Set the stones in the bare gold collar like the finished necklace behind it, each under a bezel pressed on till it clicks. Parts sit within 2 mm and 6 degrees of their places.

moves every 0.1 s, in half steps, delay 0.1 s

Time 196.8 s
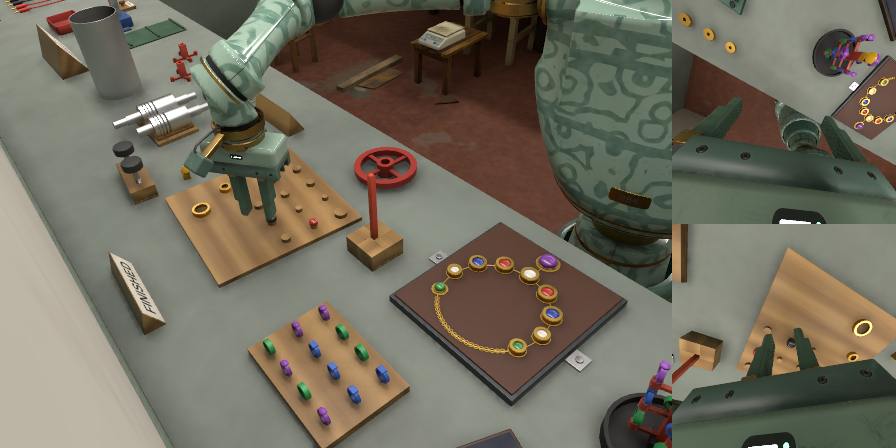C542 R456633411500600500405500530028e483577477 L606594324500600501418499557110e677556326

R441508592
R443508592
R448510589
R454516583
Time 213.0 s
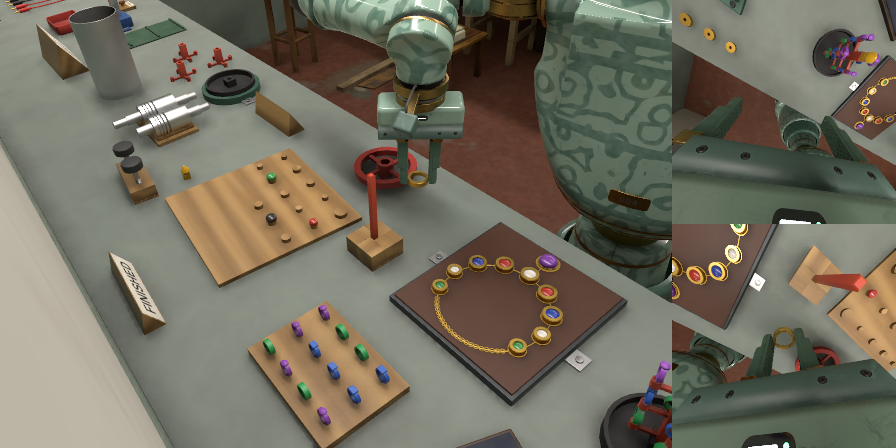C542 R520626412499600500400499508029e482575477 L606594324500600501418499557110e677556326

R597508443
R596512438
R594516438
R592518436e541512384
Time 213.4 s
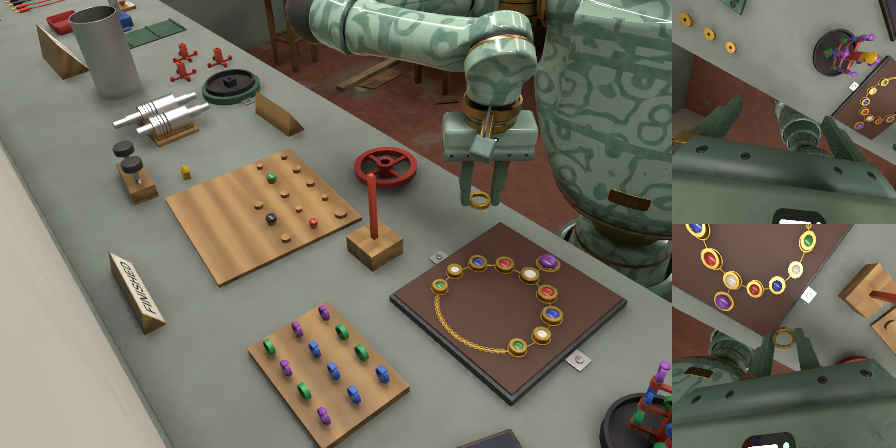C542 R539628400499600501400499507029e484574450 L606594324500600501418499557110e677556326

R585522439e548520395
R577528446e548524411
R557532460498498500500
R533532476
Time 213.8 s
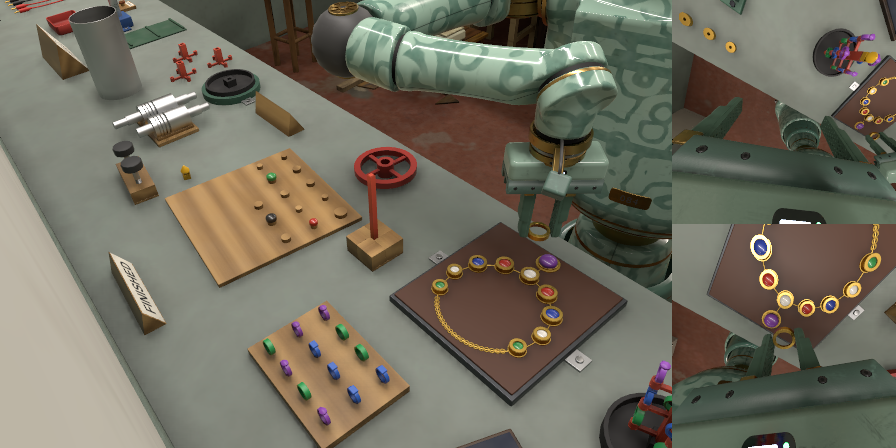C542 R556633388499600501400499507029e494577428 L606595324500600501418499557110e677556326

R515528490
R506520499498500498500
R502510500
R500504500
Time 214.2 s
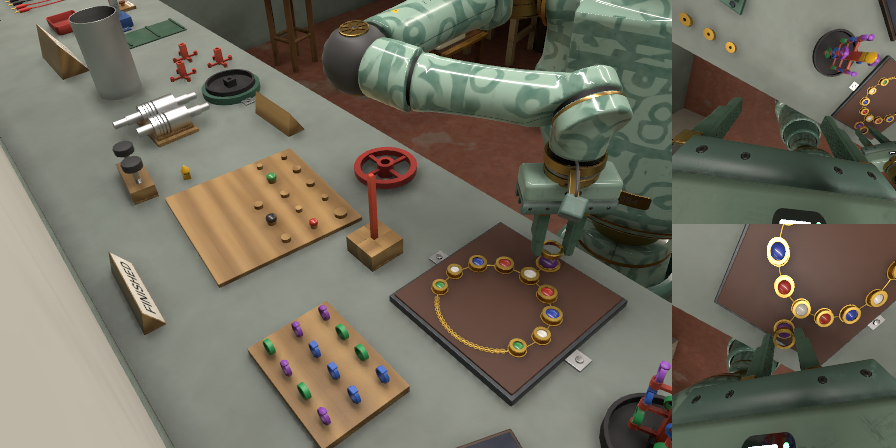C542 R559639386500600500400500507029e497581423 L606594324500600501418499557110e677556326

R500502500
hold
hold
hold
R500506500
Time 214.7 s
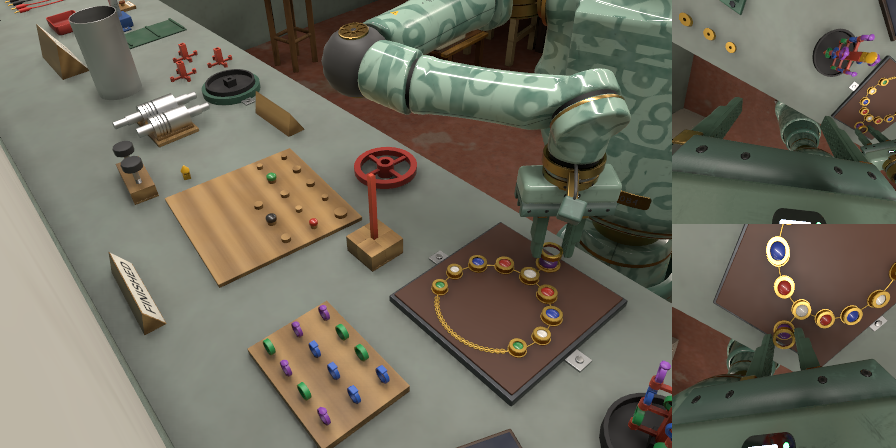C542 R559639386500600500400500507029e497582424 L606594324500600501418499557110e677556326

R500514500
R500516500
R500514500
R500514500
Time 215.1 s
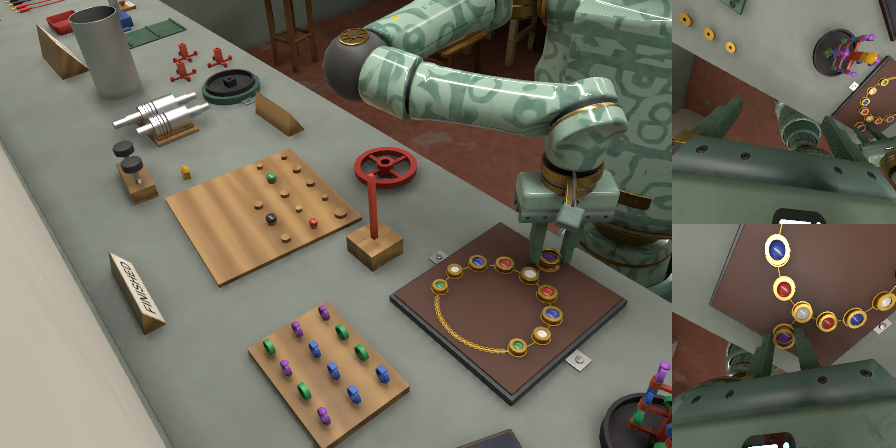C542 R559642386500600500400500507029e497584424 L606594324500600501418499557110e677556326

R502514502
R502512502
R502516502
R500520502
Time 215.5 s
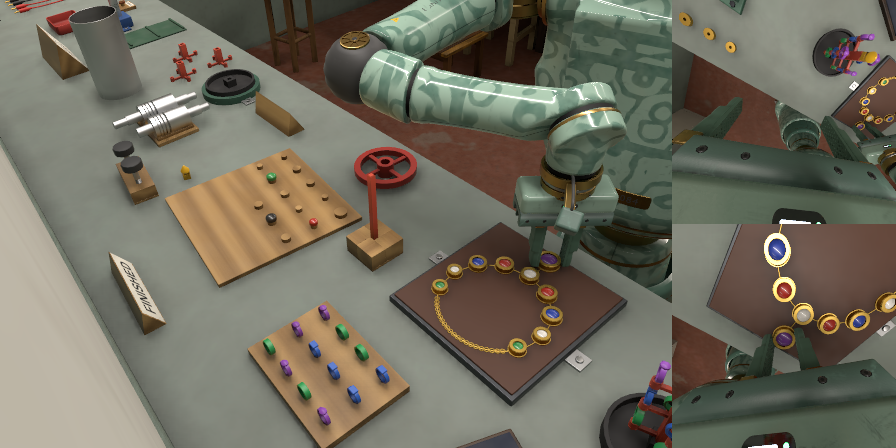C542 R559643386500600499400500507029e497585424 L606594324500600501418499557110e677556326

R500522502
hold
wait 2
R500510502
R500504502
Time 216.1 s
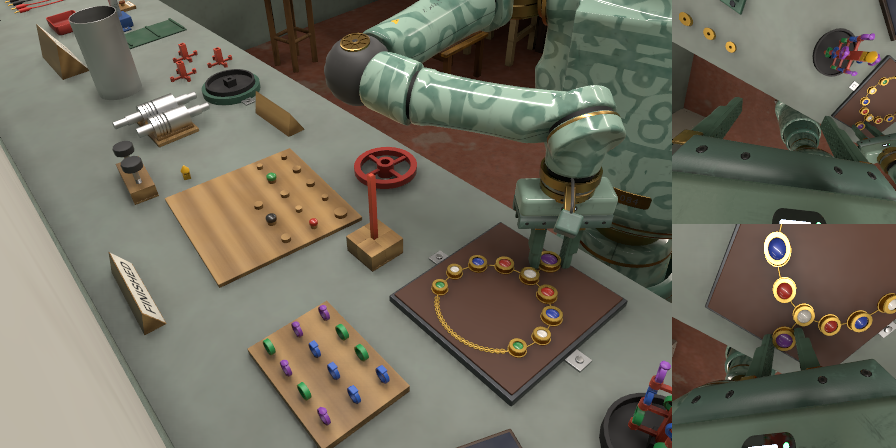C542 R559644386500600499400500507029e497586424 L606594324500600501418499557110e677556326

R500502502
R500500502
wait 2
R502498502
R502498502500500500510
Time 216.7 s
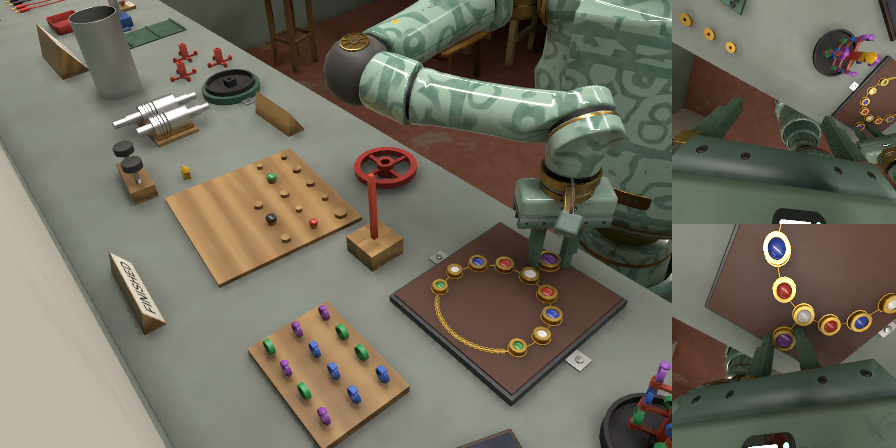C542 R559644386500600500400500507029e497586424 L606594324500600501418499557110e677556326

R502500502500500500507
hold
hold
R500496500
R500488500
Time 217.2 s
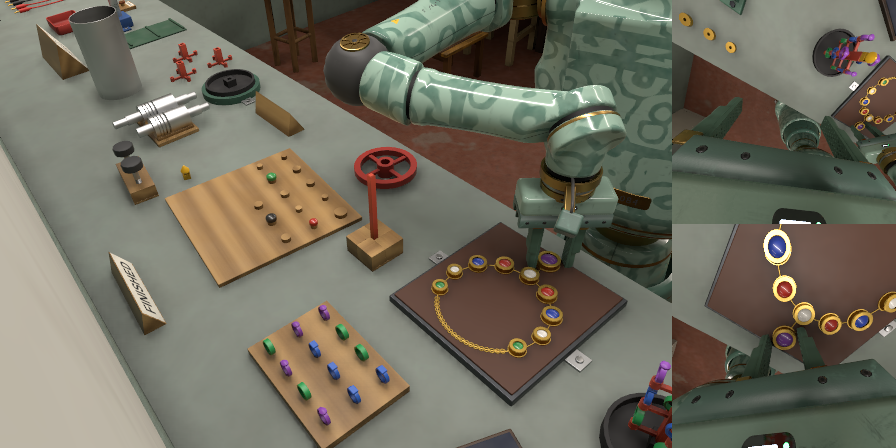C542 R559644386500600500400500507036e497586424 L606594324500600501418499557110e677556326

R500482500
R500484500
R500490500
R500494502
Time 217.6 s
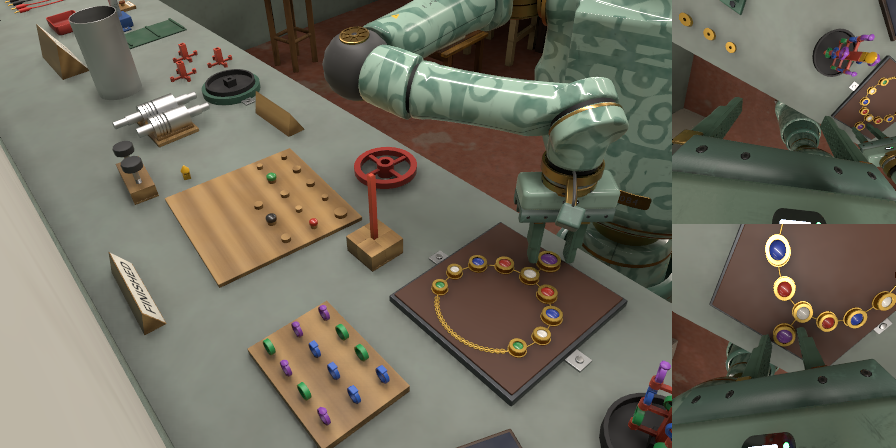C542 R559641386500600500400500507036e497583424 L606594324500600501418499557110e677556326

hold
hold
hold
R500500500500500500484
hold
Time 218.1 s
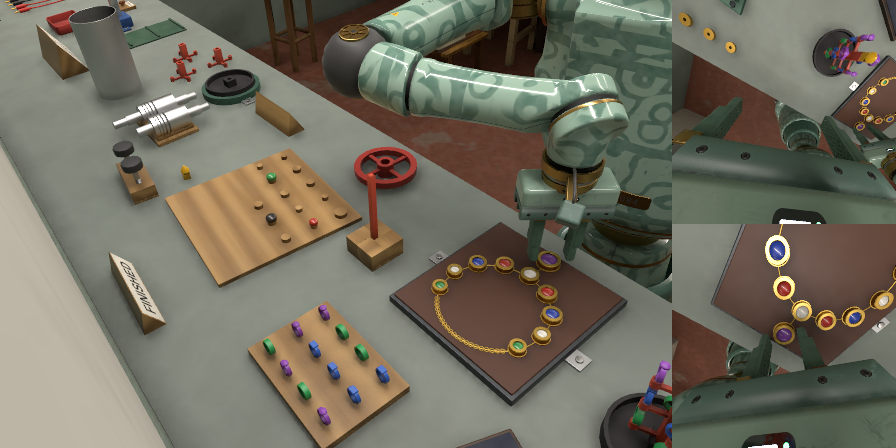C542 R559641386500600500400500507036e497583424 L606594324500600501418499557110e677556326

hold
hold
R502502500e502510500
R500508500
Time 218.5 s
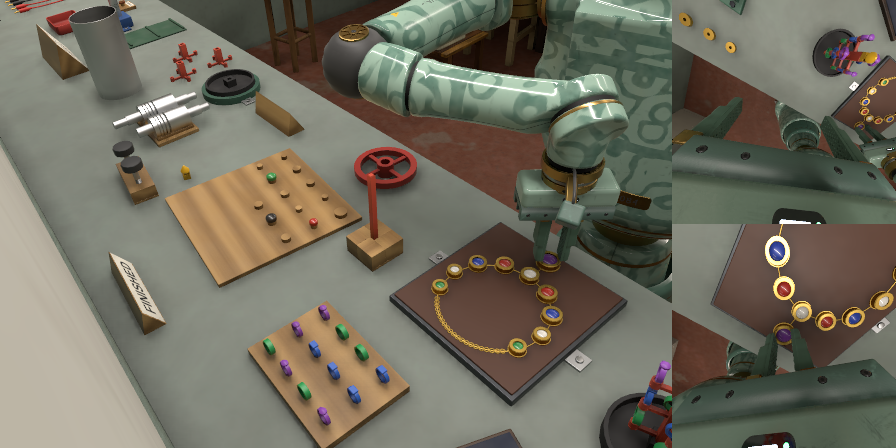C542 R559641386500600500400500507020e497583424 L606594324500600501418499557110e677556326

R500514502
R500518502
R500522502
R500526502502500500500
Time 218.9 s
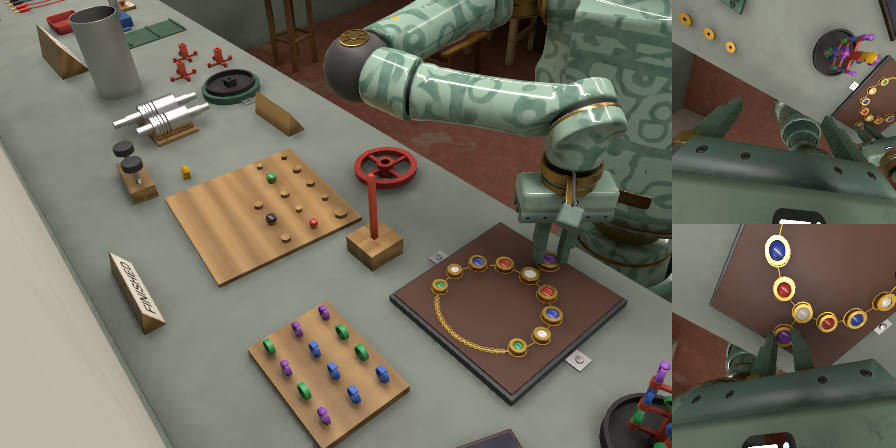C542 R559642386500600499400500507020e497585424 L606594324500600501418499557110e677556326

R500528502
R500524502
R500518502
R500510502
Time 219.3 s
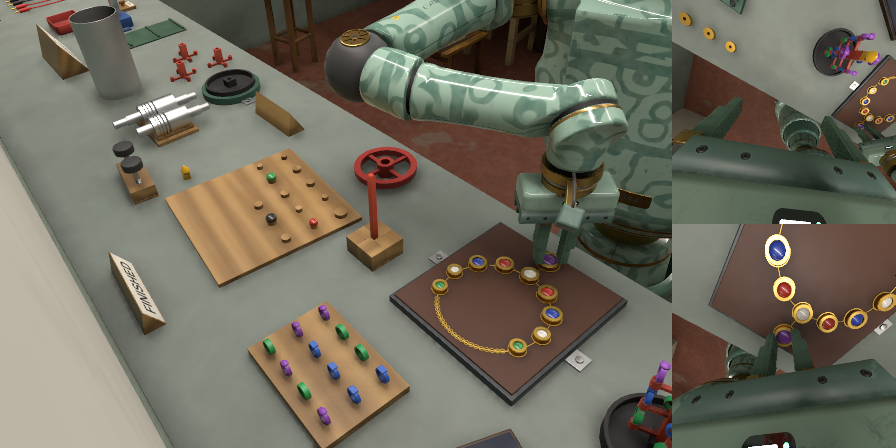C542 R559642386500600500400500507020e497585424 L606594324500600501418499557110e677556326

R500500502
R500490502
R500486502
hold
